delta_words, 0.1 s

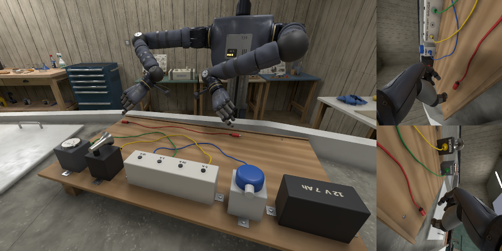R -296 303 744, -67 73 13, -20 -1 -98, 25, tips 15 19 125, 15 75 126, 6 43 74, -10 40 66, -21 39 59. L 169 305 614, 64 73 -24, 34 2 94, 24, tips 15 -19 124, 15 -74 126, 6 -43 74, -10 -40 66, -21 -40 59. Camera 374, -1 46 89, 100 2 0

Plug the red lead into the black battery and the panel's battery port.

R left 3 down 12 away 1 tipaway 1 tipleft 3 close 6t500506500i500494500m500500500r500500500l500500500 L right 1 down 10 tipnear 1 tipright 4 close 4t500496501i500506500m500500500r500500500l500500500
